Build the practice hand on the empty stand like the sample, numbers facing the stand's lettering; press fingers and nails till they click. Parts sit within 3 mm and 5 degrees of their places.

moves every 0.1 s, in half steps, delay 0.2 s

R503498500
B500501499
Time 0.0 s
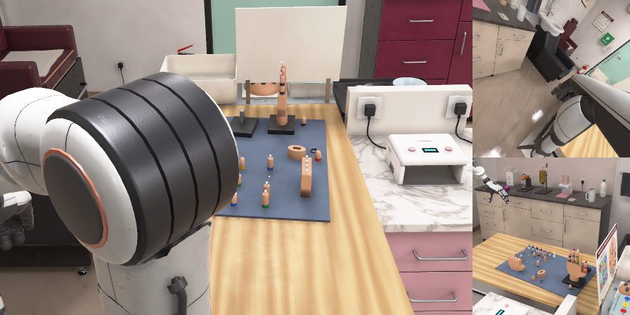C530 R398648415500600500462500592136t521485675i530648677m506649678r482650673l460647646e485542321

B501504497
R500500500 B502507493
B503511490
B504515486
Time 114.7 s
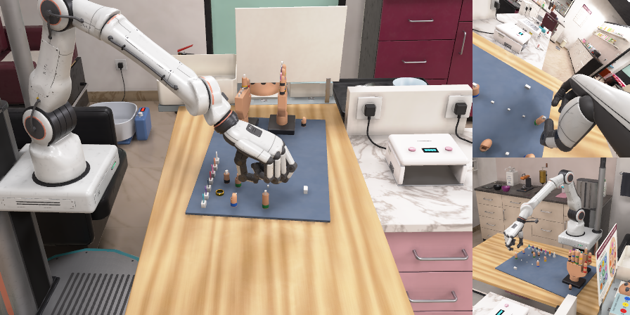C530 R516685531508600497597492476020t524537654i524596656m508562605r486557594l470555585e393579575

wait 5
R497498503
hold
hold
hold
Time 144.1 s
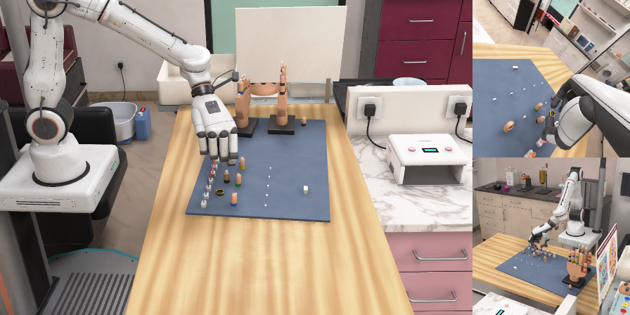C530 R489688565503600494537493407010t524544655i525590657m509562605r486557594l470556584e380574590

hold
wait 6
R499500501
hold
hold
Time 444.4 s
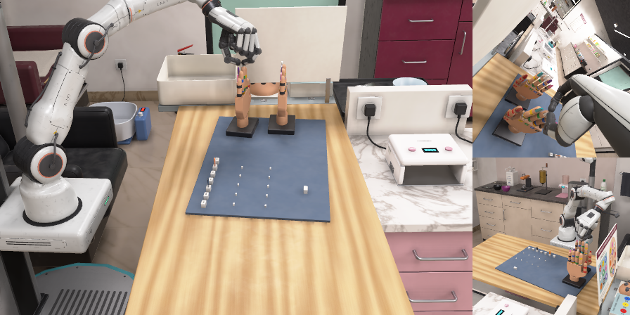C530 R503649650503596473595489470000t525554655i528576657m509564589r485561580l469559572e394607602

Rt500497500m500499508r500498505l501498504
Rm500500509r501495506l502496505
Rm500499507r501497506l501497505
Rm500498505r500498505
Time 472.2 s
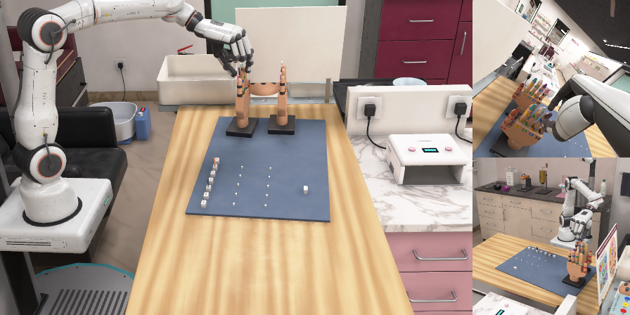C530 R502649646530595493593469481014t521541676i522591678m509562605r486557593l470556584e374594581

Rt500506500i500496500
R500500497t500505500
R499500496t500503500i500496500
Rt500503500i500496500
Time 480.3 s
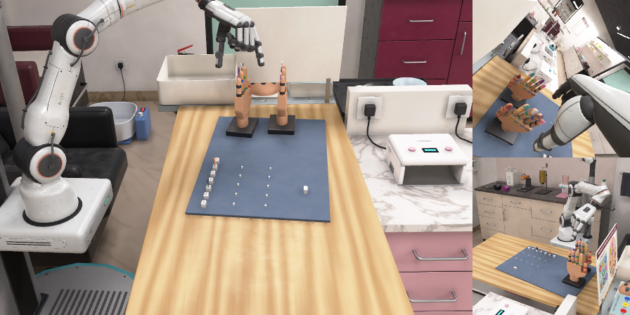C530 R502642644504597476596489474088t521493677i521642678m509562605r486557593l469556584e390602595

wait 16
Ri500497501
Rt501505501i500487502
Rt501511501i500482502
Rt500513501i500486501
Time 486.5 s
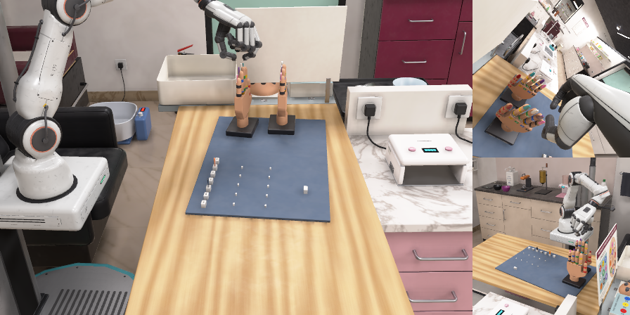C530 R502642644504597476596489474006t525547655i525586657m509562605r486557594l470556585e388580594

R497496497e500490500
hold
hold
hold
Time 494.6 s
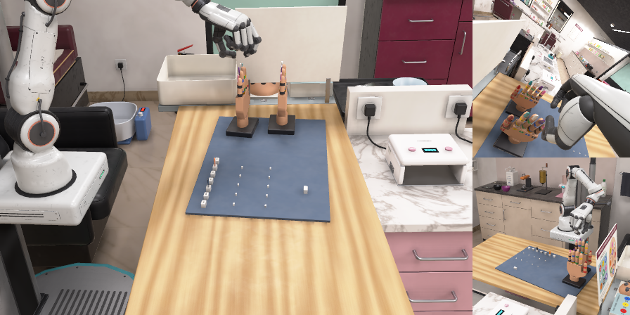C530 R502640646517598494595482473011t524544656i524591660m509561605r486557593l470556585e380571585

Rt498456507i500539503
Ri501521498m500500501
Rt498488498
hold
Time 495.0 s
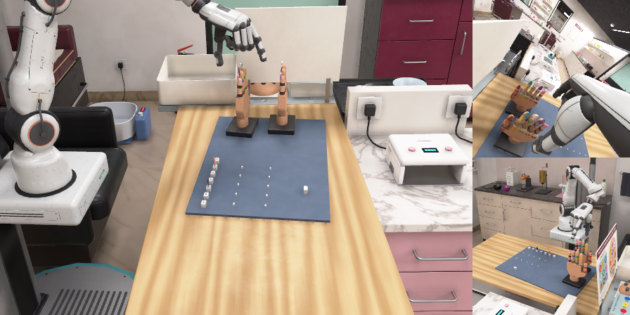C530 R502640646517598494595482473090t523491677i521645677m509562605r486557593l470556585e380571585

hold
Rt499509501i500495501
Rt499515502i500490502
Rt500514501i500488500
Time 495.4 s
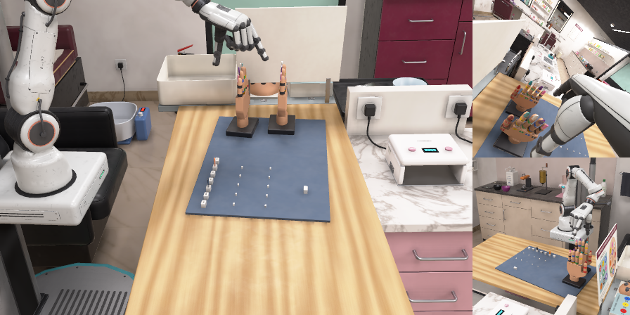C530 R502640646517598494595482473098t522484675i521647677m509561606r486557593l470556585e380571585

Ri500494499
Ri500497498
Ri500494499
Rt500502498i500490499
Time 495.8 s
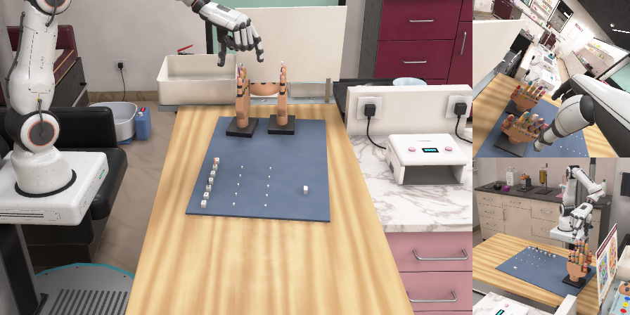C530 R502640646517598494595482473073t522502679i521631679m509561606r486557593l470556585e380571585

Rt500508500i500489500
Rt500512500i500488500
Rt500512500i500487500
Rt500511500i500488500
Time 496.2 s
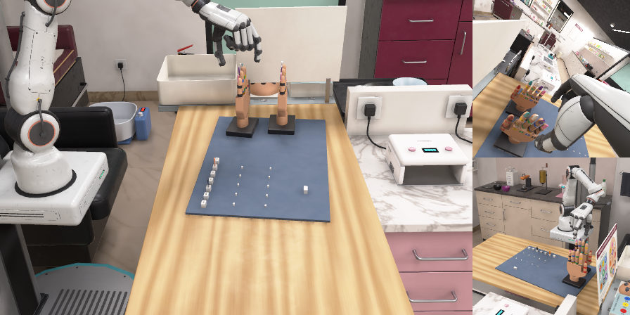C530 R502640646517598494595482473062t522506677i521619678m509561606r486557593l470556585e380571585

Rt500511500i500488500
Rt500510500i500488500
Rt500510500i500495500
Rt500510500i500496500
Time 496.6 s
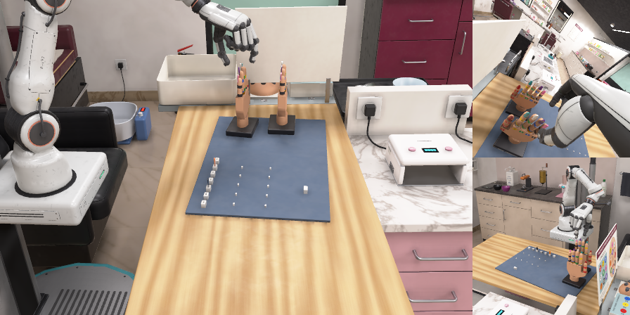C530 R502640646517598494595482473039t522521677i522603678m509561606r486557593l470556585e380571585

Rt500505500i499500500
Rt500509499i501487498m500500498r500500499l500500499
Rt500501500i500498500m500501500r500500501l500500501
Rt500504499i500497499r499500500l501500500
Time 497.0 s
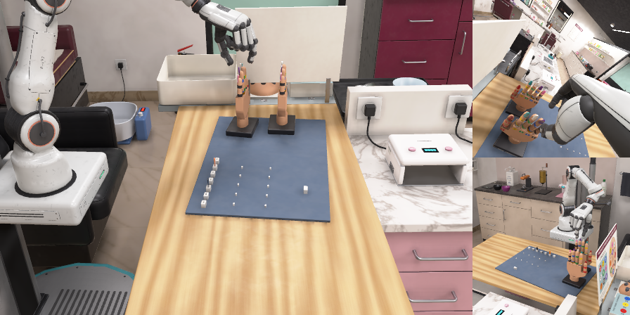C530 R502640646517598494595482473027t522531677i521599678m509561606r486557593l470556584e380571585

Rt501519496i502485496m500500498r500500497l500500498
Rt499501500i499502500m500500501r499500500l501500500
Rt500502500i499500500m500499500r500501500l501500500
Rt499491502i498511502m500500502r500500502l500500501
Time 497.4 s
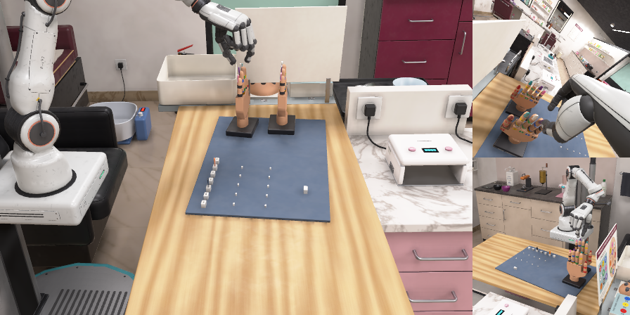C530 R502640646517598494595482473007t522545674i523585675m509562604r486557592l470556583e380571585

hold
hold
R497508497500490494500t500501500i500501500
R496518498498484489500t501512498i501491498m500500498r500500498l501500499
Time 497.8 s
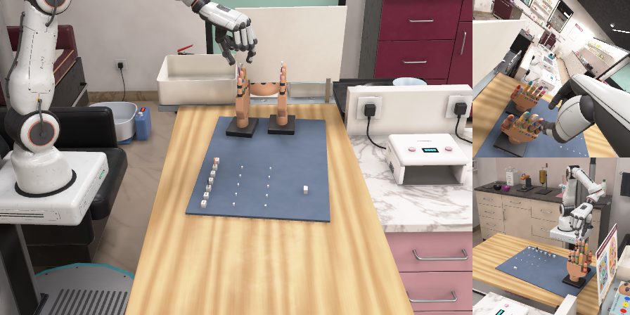C530 R502640646517598494595482473020t521537676i521596677m509562606r486557594l470556584e380571585

R495526497497488484500t501502500i500500501m500500499r500501500l501500500
R494526500498496483500t500504500i500497500
R494526500499498487500t501518495i502482495m500500497r500501497l500500498
R494520500t500502500i500496499m500500501r500499500l500499500
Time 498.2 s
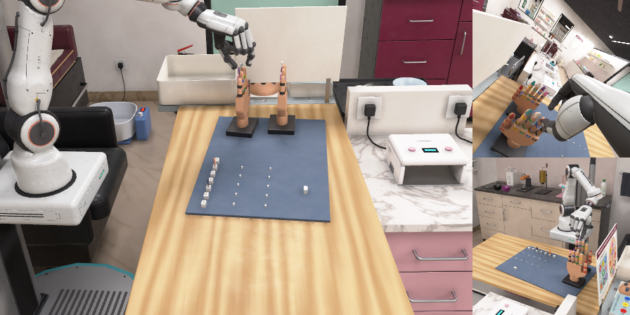C530 R502644646526596494595474482014t522542676i522594678m509562605r486557593l470556584e377570583

R497516497500500497500t500491502i499507502r500499501l500500501
R499510496
R499506496
R500502497
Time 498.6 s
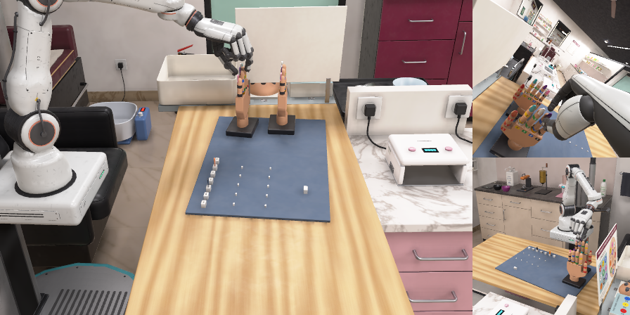C530 R502649646530595494593469482012t522543676i522591677m509562605r486557593l470555584e376570583

hold
R499498499
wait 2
Rt500506500i500496500
hold
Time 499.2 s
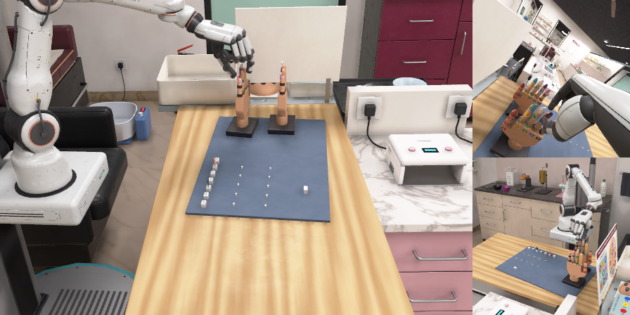C530 R502650646530595494593469482017t522539677i522593678m509562606r486557594l470556585e376570583

Rt500505500i500495500
Rt499505500i500495500
Ri500495500
Rt500505500i501495500
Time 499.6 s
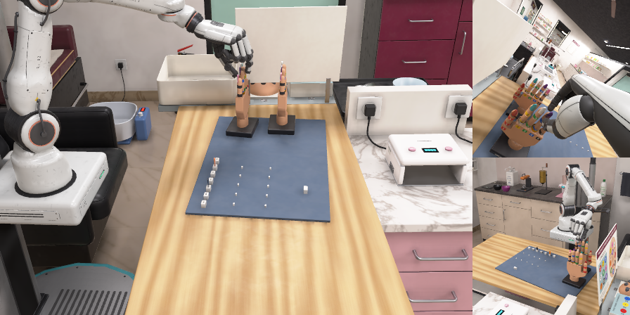C530 R502650646530595494593469482008t522545677i522588678m509562606r486557594l470556585e376570583

Rt500505500i500495500
Rt500502500i500497500
Rt502516494i503484494m500500498r500501498l501500498
Rt504532487i506468486m500499495r500500496l501500496
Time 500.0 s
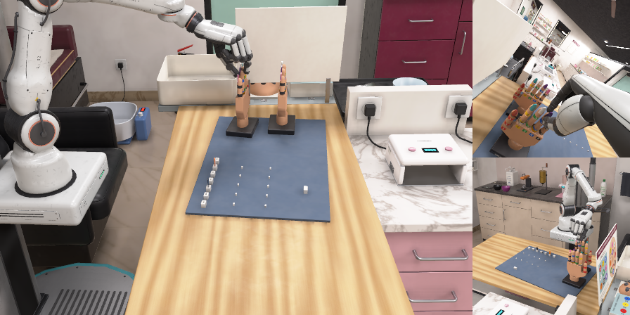C530 R502650646530595494593469482001t521550677i522584679m509562606r486557594l470556585e376570583

Rt504535484i506466483r500500496
Rt504536484i506465483m500500495r500500496l501501496
Ri506464483m500500495r500500496l501501496
Rm500500496r500501496
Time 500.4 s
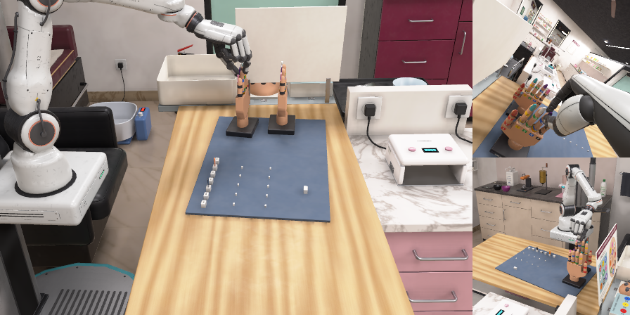C530 R502650646530595494593469482000t522553676i524580678m509561601r486557589l470556581e376570583

Rm500500496r500501496l500501497
Rm500500496r499501496l500501497
hold
Rm500501497r499502498l500501498
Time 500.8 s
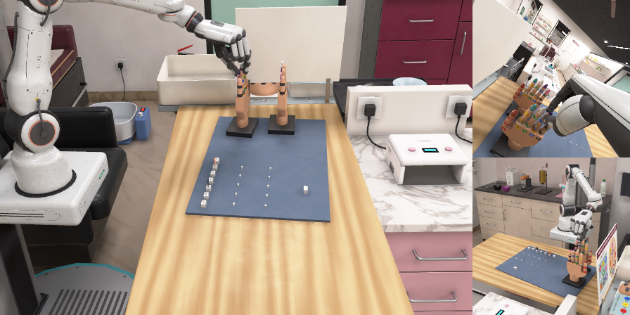C530 R502649646530595494593469482000t521554676i523580678m509561595r486558584l470557576e376570583

hold
hold
R500498497501500507500m500501499r500502499
R502498496502500514500
R504498496502500517500
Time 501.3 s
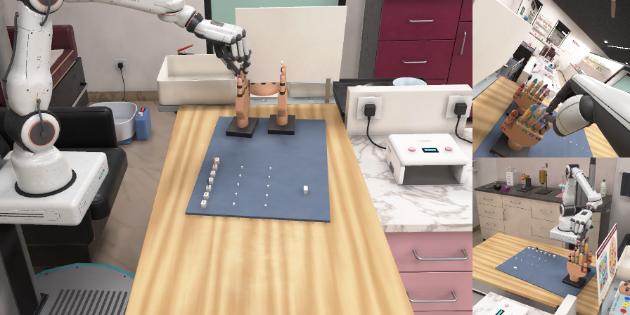C530 R502649646530595494594470482000t521554676i523580678m509563592r486559582l469559574e376570583

R503496497503500519500
R503496497505500517500t506537484i507463482
R503496497505500517500
R503496497505500517500t506539482i508462481m500500499
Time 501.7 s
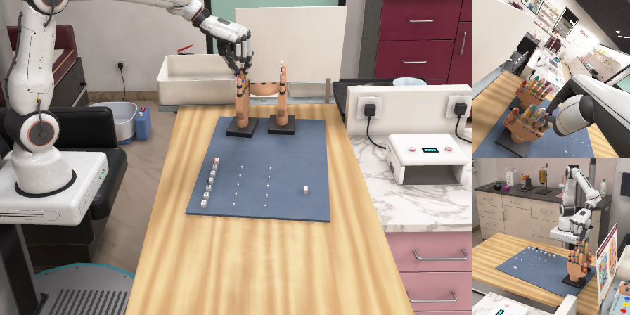C530 R503649645517598496597482481000t521553676i523580678m509563591r486561581l469559574e379571584

R503498497503500516500
Rt506542480i508462480r500500499l500501499
R499498499501500504500i508461479
Rt506543479i508460478m500500499
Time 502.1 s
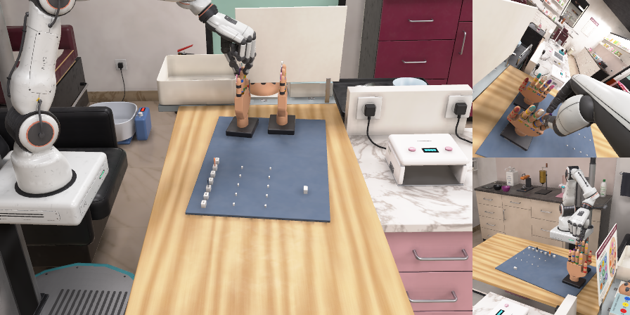C530 R503649645506600499598493481000t522552676i523579677m510564590r486561581l469559574e383572585

R497498497
Rt505541481i507463481r499501499
Rt504534485i505469485m500501498r499501498l500500499
Rt504527490i504476490r500502497l500501498
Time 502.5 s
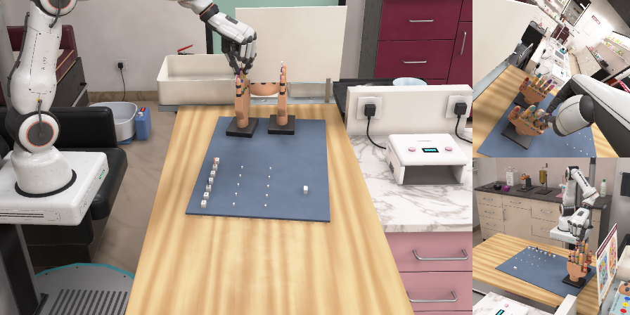C530 R503649645505600499598494481000t522552676i524579677m510564589r486561580l469560573e383572585

Rt503520493i502483493m500501498
Rt502513496i500490496
Rt501510497i500493498r499500500
Rt501508497i500494498m500499501l501499501
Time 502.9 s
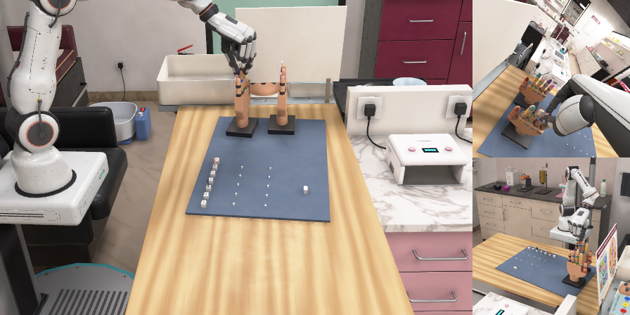C530 R503649645505600499598494481000t522551676i524580677m510565587r486562578l468561571e383572585

Rt501507498i500495499r500499501
Rt501506499i500496499m500499502r500499501l501499501
Rt501505499i500497499m500500502r500499502l501499502
Rm499500503r500499503l501499502
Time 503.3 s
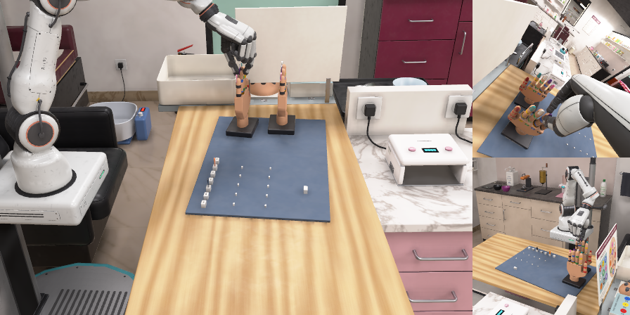C530 R503649645505600499598495481000t522551676i523581678m510564588r486561578l468560571e383572585

Rt501504499m499499504r500499503l501499503
Ri500497499r500499502
Rm500499503r500499502l501499502
Rm500500503r500499502l501499502
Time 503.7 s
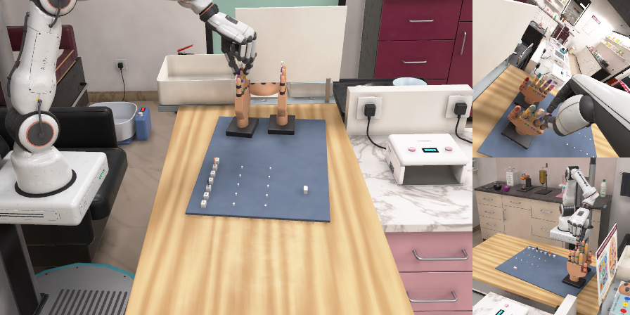C530 R503649645505600499598495481000t522551677i523582678m509563592r486560582l469558575e383572585

hold
Rt501503499r500500501
Ri501497499r500500501l501500501
Rm499500501
Rt501504499i501498500
hold
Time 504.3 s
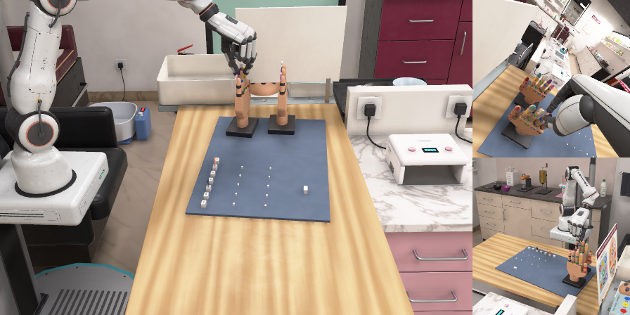C530 R503649645505600499598495481000t522551677i523582678m509563595r486559585l470557577e383572585

Rm500500501
Rt501503499i500497499
hold
Rr500500501
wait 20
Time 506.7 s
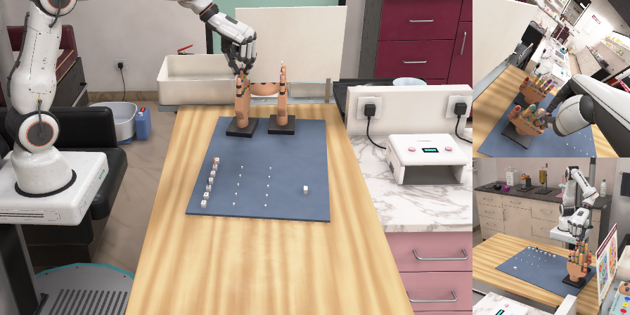C530 R503649645505600499598495481000t522551676i524582678m508563597r486559586l470557578e383572585

hold
hold
Ri501497499
hold
hold
hold
Ri500497499
hold
hold
hold
hold
hold
Ri500497499
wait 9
Ri499497499m501500500
hold
hold
Ri500498500
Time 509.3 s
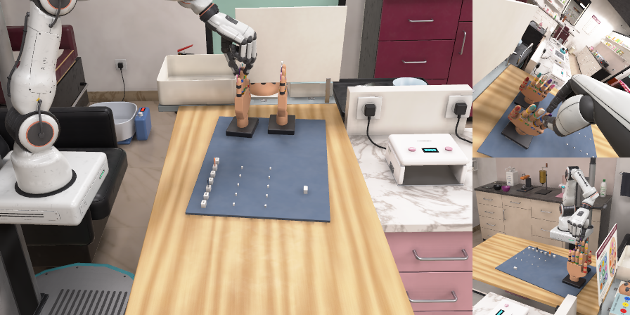C530 R503649645505600499598495481000t522551676i523582678m509563597r486559586l470557578e383572585

hold
hold
Ri500497499
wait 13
Rt500503499
hold
hold
hold
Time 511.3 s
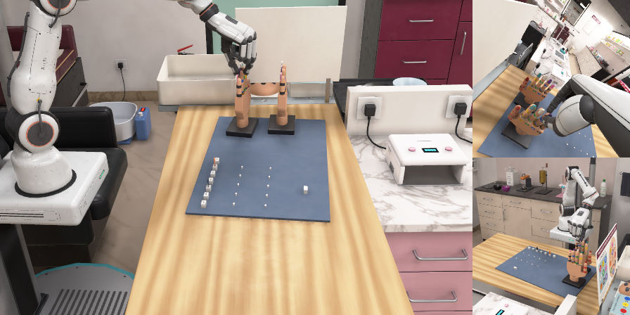C530 R503649645505600499598495481000t522551676i522582678m509563597r486559586l470557578e383572585

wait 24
Rt500503499
hold
hold
hold
hold
hold
hold
hold
hold
hold
hold
hold
Ri501497499
hold
hold
Ri500497499
hold
hold
hold
hold
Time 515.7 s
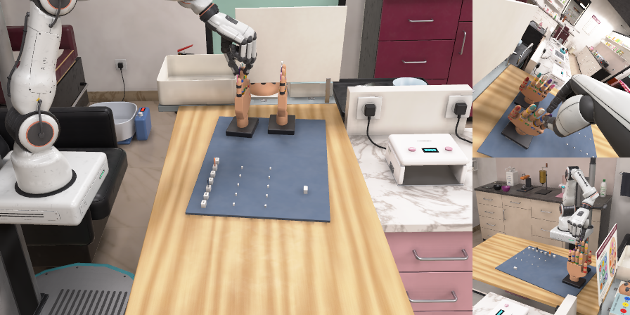C530 R503649645505600499598495481000t522550676i523581678m509563597r486559586l470557578e383572585

hold
hold
hold
hold
hold
hold
hold
hold
hold
hold
Rt499503499
hold
hold
hold
Rt500504499
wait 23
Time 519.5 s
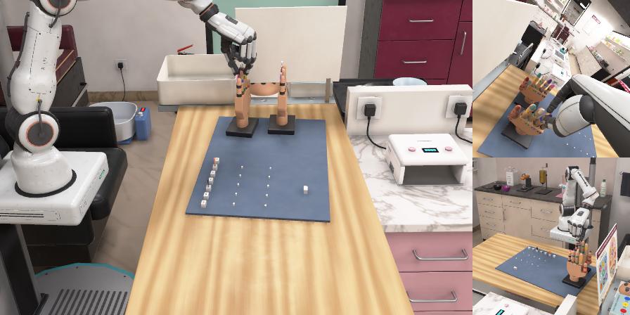C530 R503649645505600499598495481000t521550676i523581678m509563597r486559586l470557578e383572585

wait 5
Rt500503499
Rt501503499
hold
hold
hold
Rt500504500
hold
hold
hold
Rt500503499
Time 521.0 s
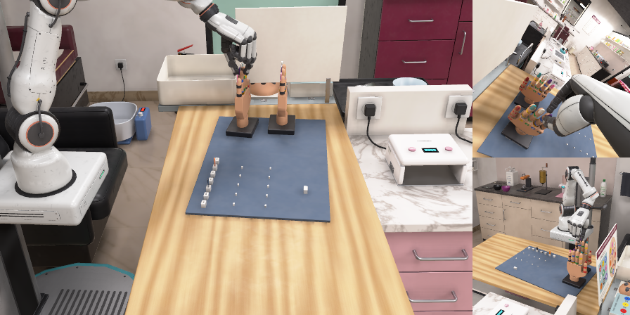C530 R503649645505600499598495481000t521551677i523582678m509563597r486559586l470557578e383572585

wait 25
Rt500504499
hold
hold
hold
hold
hold
hold
hold
hold
Ri500498500
hold
Rt500502499
R499498499t501500500i500499499
Rt500499500i500500499
Rt500498500i500502500
Rt500498500i500502500
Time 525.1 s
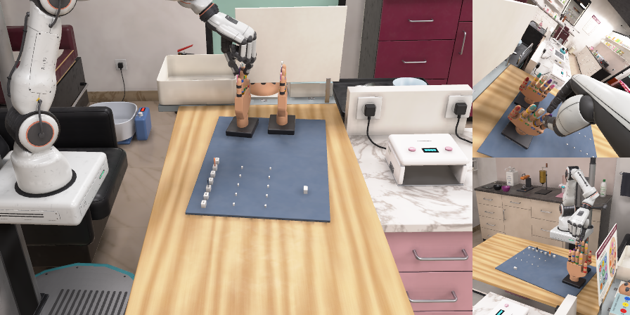C530 R503649645505600499598495481001t521550677i522582678m509563597r486559586l470557578e383572585

Rt500497500i500503500
Rt500493500i499508500m500500502r500499502l500499502
Rt500492500i499509500m500500503r500498504l500498503
Rm500500503r500498504l501498504
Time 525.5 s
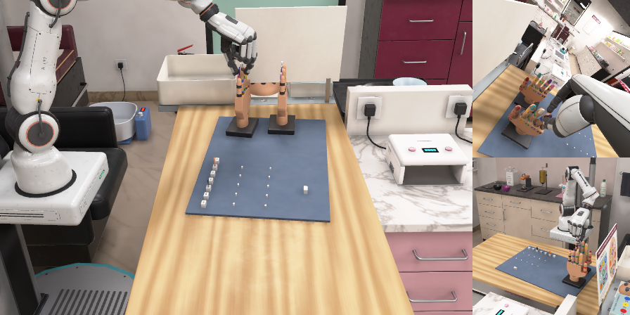C530 R503649645505600499598495481004t521548677i523584678m509563597r486559586l470557578e383572585

Rm499500503r500500503l501500502
Rm499500503r500500503l501500502
Rm500500503r500500503l500500502
Rm500500503l500500502
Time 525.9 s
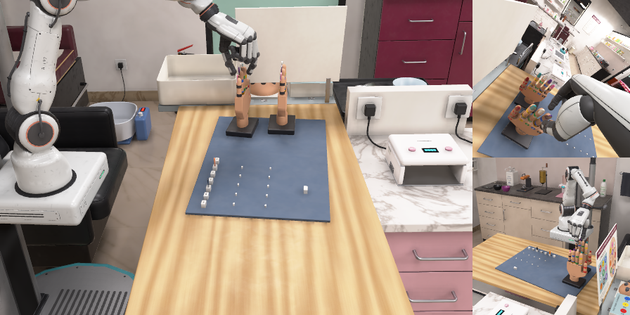C530 R503649645505600499598495481016t521540677i522593678m509563601r486557591l470555582e383572585

hold
R496498498499500496500m500499502
R493498498496500487500
R492500500497500479500l500500501
R492500500496500474500
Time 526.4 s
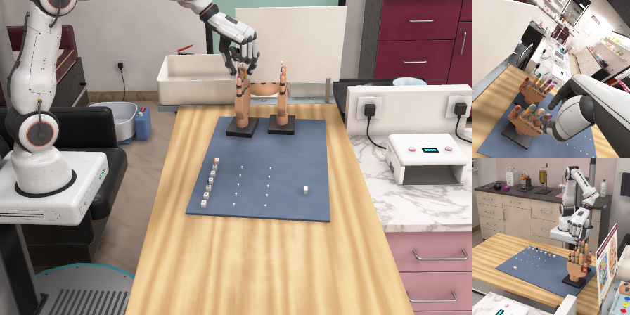C530 R503649645506600499598494481016t521540677i522593678m509562605r486557593l470555584e383572585

R492500500494500476500
R492502500495500480500
R494502500497500484500
R496500498
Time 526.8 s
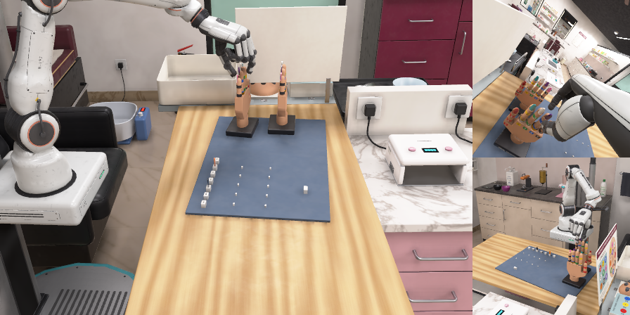C530 R502649645523597495595477482016t521540677i522593678m509561605r486557593l469555585e378570583

R496498498500500497500
hold
hold
hold
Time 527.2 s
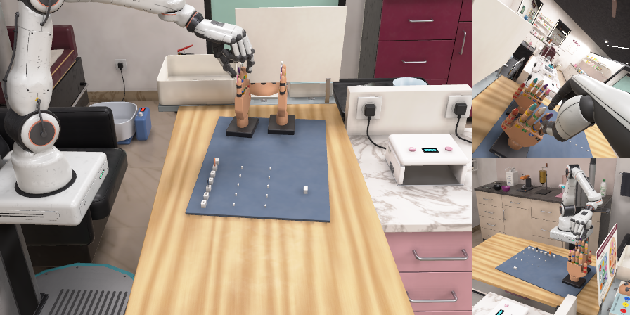C530 R502650646530595494594469482016t521540677i522593678m509561605r486557593l469555585e377570583

R500498497
hold
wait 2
R499490499
R499480499
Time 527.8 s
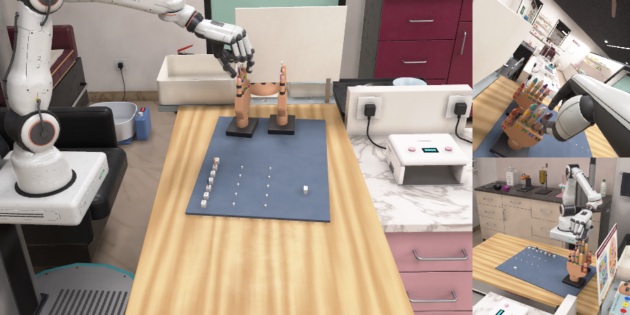C530 R502650646530595494594470482016t521540677i522593678m509561605r486557593l469555585e377570583

R499466499495504507500
R500458497491508514500
R503460497486512520500
R503470497483514526500
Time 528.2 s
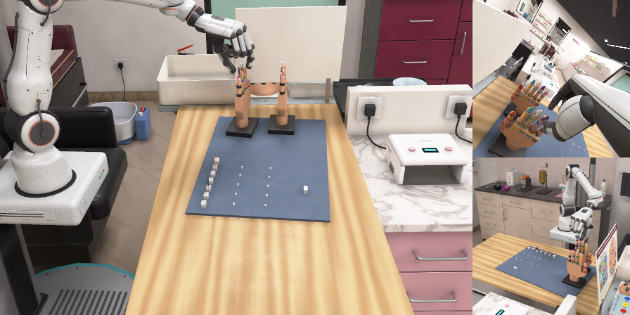C530 R502644645527596491594472481016t521540677i522593678m509561605r486557593l469555585e377570583

R501484499483514526500
R500496497486512523500
hold
hold
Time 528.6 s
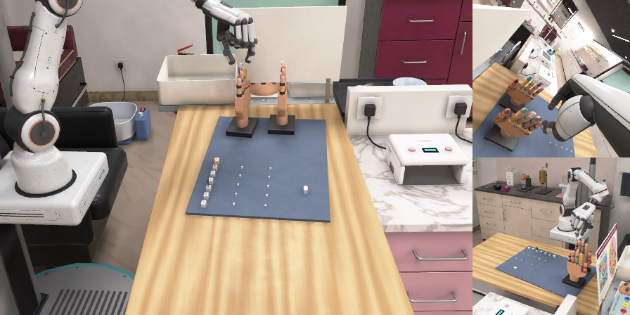C530 R502639644508597478595486474016t521540677i522593678m509561605r486557593l469555585e385574591

hold
hold
Ri499501501
Rt500494501i499508502
R499498499t499478503i498526503
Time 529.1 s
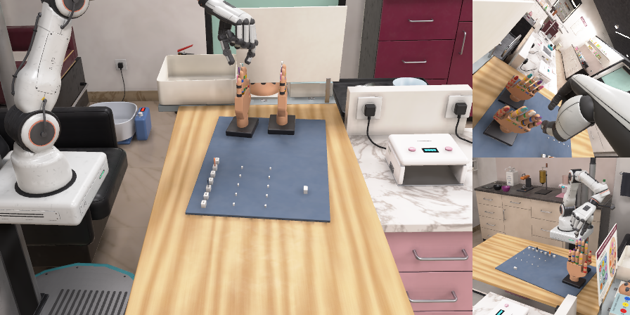C530 R502640644504597476595489472016t521540677i522593678m509561605r486557593l469555585e388576594

Rt500459501i500542500
Rt501455497i501542496
Rt501468495i501526495
Rt500485497
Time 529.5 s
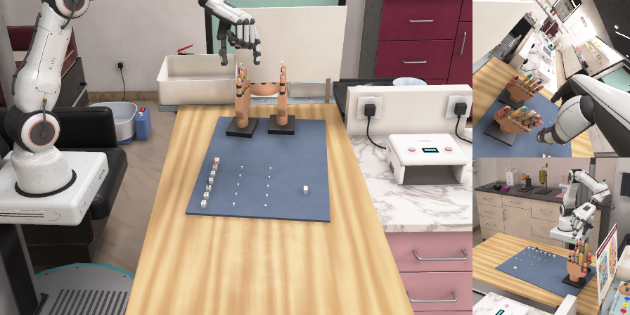C530 R502640644505597476596489473068t521507679i521631680m509561605r486557593l469555585e388576594

hold
hold
hold
hold
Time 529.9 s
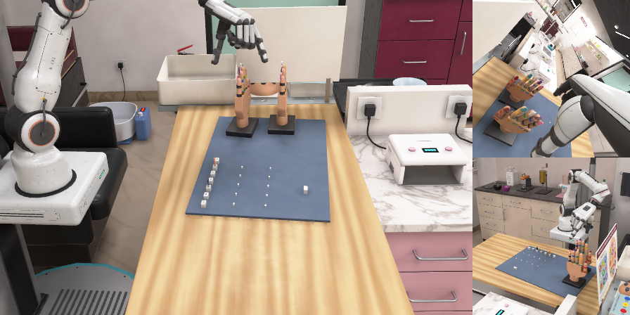C530 R502640644505597476595489473099t521484675i521648676m509561605r486557593l469555585e388576594

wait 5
Rt500509502i500489502
Rt500514502i500484502
Rt500514501i500485501
Rt500510500i500489500
Rt500509500i500489500
Rt500510500i500489500
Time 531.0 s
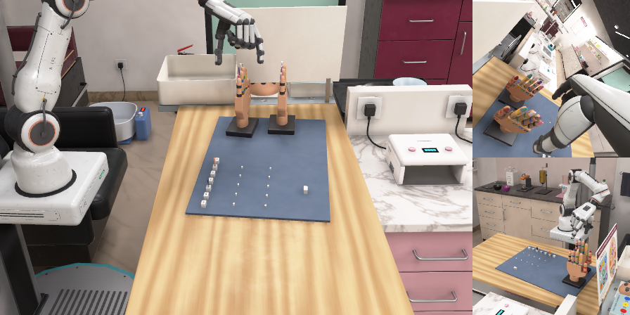C530 R502640644505597476595489473077t521498677i521632678m509561605r486557593l469555585e388576594

Rt500509500i500489500
Rt500508500i500489494
Rt500509500i500488487
Rt500508498i502488480
